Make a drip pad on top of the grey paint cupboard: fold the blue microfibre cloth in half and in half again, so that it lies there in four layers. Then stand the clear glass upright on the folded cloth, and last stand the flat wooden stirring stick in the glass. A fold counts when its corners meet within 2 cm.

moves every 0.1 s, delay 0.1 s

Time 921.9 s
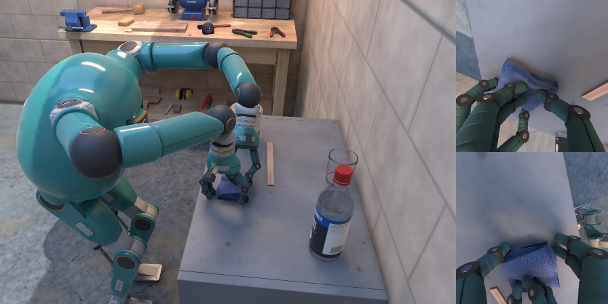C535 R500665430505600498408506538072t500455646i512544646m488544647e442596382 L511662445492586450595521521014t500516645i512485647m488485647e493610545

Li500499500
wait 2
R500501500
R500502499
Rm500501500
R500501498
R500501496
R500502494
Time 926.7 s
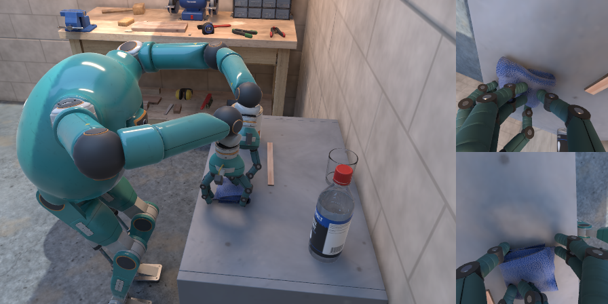C535 R501664427499600496402500522072t500455646i512544646m488544646e444597382 L511661443492587451596521521013t500516645i512485646m488485647e492610543

Li500499501
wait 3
L500501500
hold
L500502500
hold
L500502500t500501501i500499500
hold
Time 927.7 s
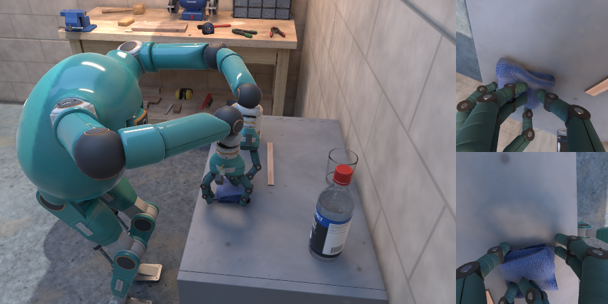C535 R501664427499600497402500521072t500455646i512544646m488544646e444597382 L511662443492587451596521521013t500516645i512485647m488485647e492610543

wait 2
R501501500500498499500
R502502501500496499500 L500501500
R502502501500495499500
R503502502500494499500 Lt500501500
R502502501500495499500
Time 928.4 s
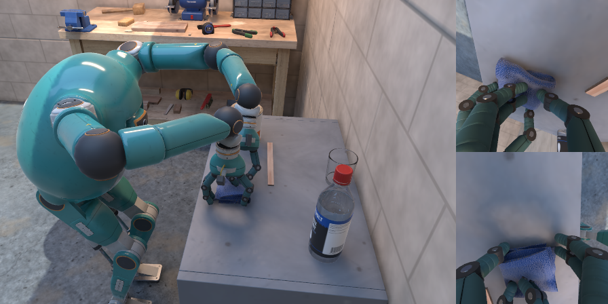C535 R501664427500600497401501516072t500455646i512544646m488544646e444597382 L511662443492587451596521521014t500516646i512485646m488485647e492610543

R501501501500497499500 L500502500
hold
R500500500500499500500 L500501500
hold
hold
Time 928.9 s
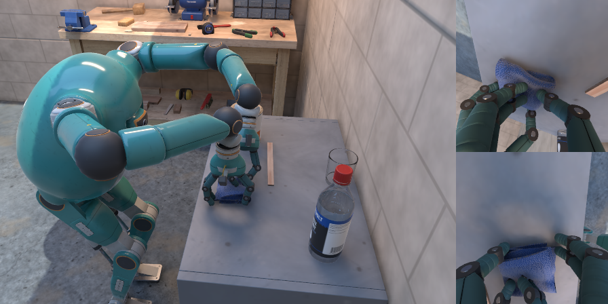C535 R502665428502600497401502511072t500455646i512544646m488544646e444598382 L511662443492587451596521521013t500516645i512485646m488485647e493610543

Lt500502500
R500501500
hold
R500502500 Lt500501501
hold
hold
Li500498501
Rm500500501
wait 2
R501501500
R502502500
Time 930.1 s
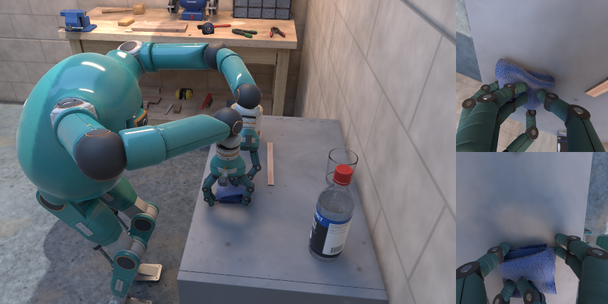C535 R502665428501600497401502511072t500455646i512544646m488544647e444598382 L511662443492587451596521521014t500516646i512485647m488485647e493610543

R503501500
R504501499500499499500
R505501499m500499500
R505501499499499500500 Lt500501500
R505502499499499500500m500498500
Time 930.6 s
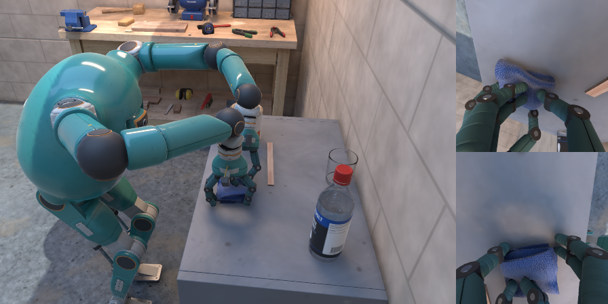C535 R504665428502600497400502510072t500455646i512544646m488545647e446598383 L511662443492587451596521521014t500516646i512485647m488485647e493610543

R505502499500498500500
R505501499
R504501499m500497500
hold
R501501499
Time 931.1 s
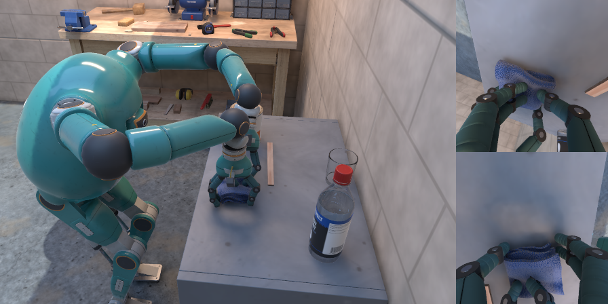C535 R506665427501600497400501508072t500455646i512544646m488545647e447598384 L511662443492587451596521521014t500516645i512485647m488485647e493610543

hold
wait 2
R499501499500501499500 Li500499500
R498501498500503499500
R496501497500504500500
R496501496500503500500
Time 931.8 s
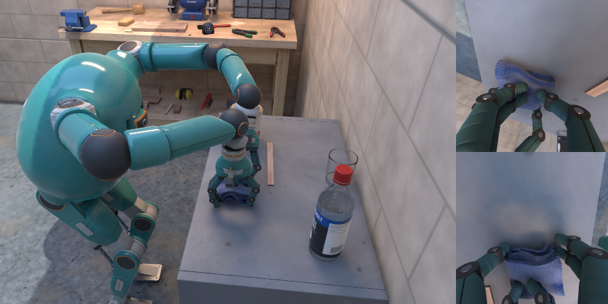C535 R505665427501600497401502511071t500455646i512544646m488542646e446598383 L511662443492587451596521521014t500516645i512485646m488485647e493610543

R496501496500503500500
R496500497500503499500m500501501
R496499498
R497497498500500498500m500502501
R497494498501499496500m500502500 Li500499501
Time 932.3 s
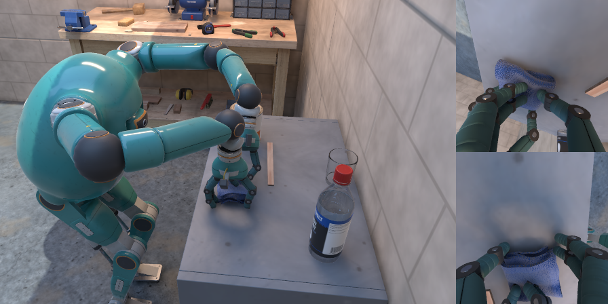C535 R503665425503600497401503515071t500455646i512544646m488543647e443598381 L511662443492587451596521521014t500516645i512485646m488485647e493610543

R496492497502497495500m500502500
R495492495503495495500 L500501500
R496493493504494495500 Lt500501501
hold
hold
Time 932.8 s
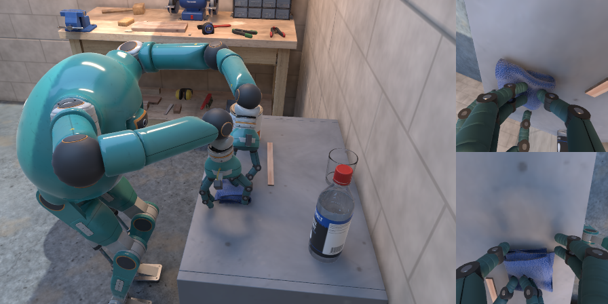C535 R501661423511599503401511508072t500455646i512544646m488544647e435598377 L511662443492587451596521521014t500516646i512485647m488485647e493610543

hold
R500500500500500500500 Li500498501
Lt500501500
L500496500
L500490500
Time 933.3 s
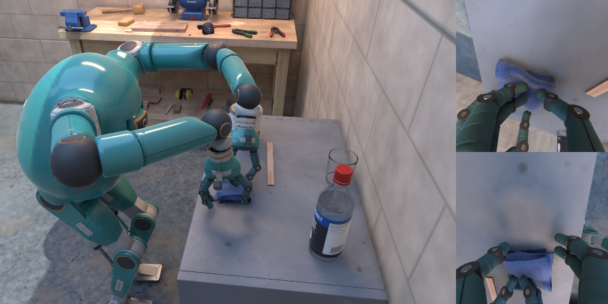C535 R501661423511599503401511508072t500455646i512544646m488544647e435598377 L511662443492587451596521521014t500516646i512485647m488485647e493610543

L501485499
L500483499i500499500
L500485500t500499500i500501499
L500489500
L500494500
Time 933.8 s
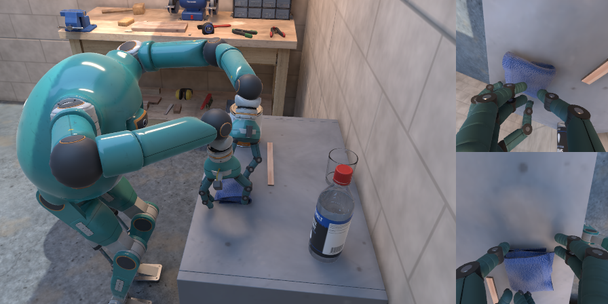C535 R501661423511599503401511508072t500455646i512544646m488544647e435598377 L511654443492587451596521521014t500516646i512485647m488485647e492606543

hold
hold
hold
R501491500500504499500t500491500i500509500m500508499 L493496509503500500500
R503482499501508498500t500483500i500517500m500517499 L485491520506500499500
R506474500501513497500t500482500i500517500m500517500 L477485531509500498500
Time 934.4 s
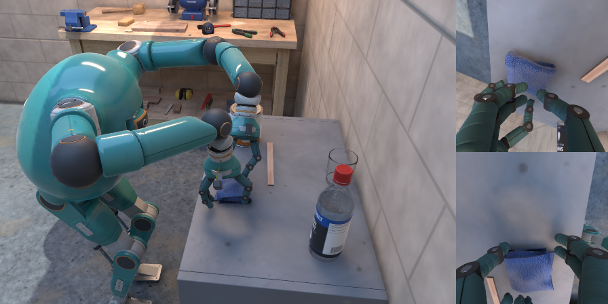C535 R502660423512599502401511510075t500454646i512546646m488546647e435598377 L510653444492587452596520521014t500516646i512485646m488485647e492605544

R509472502502516496500m500512500 L471482538512500498500
R516475505502517496500i500505500 L468479541514500499500
R522481507502517496500 L466479543514501499500
R527486510502517495500e518492512 L466479544514501498500
R530490512503516495500e519493513 L467480543514500498500
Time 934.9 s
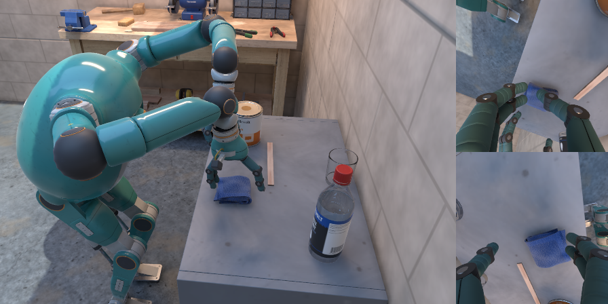C535 R508647424519598501409517538110t500436646i512563647m488563647e438595380 L495644465496596471596512524014t500516646i512485646m488485647e489590556

R532492513503516495500e523495516 L469481540513500499500
R533494513503517496500e524497517 L472484535512500499500
R533493513504516495500e524497518 L477486530511500499500
R533493513504516495500e521498517 L482488524509500500500
R533494513504516495500e521497519 L486492518506500500500
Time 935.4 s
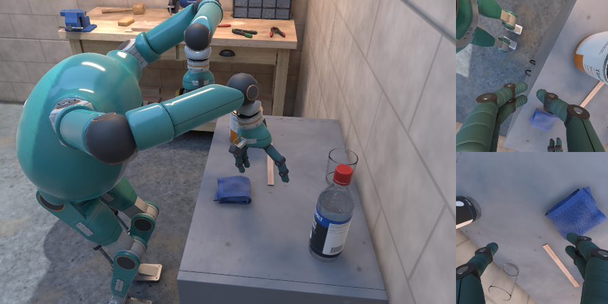C535 R526642431527596500426520564110t500436646i512563647m488563647e449592388 L479634486500600493596502526014t500516646i512485646m488485647e483577564

R533493513504516495500 L490494512504501500500
R532492513504516495500 L495497506
R532493513505515495500 L499499502501500500500
R533493513505515494500 L500500500
R533494512505515495500
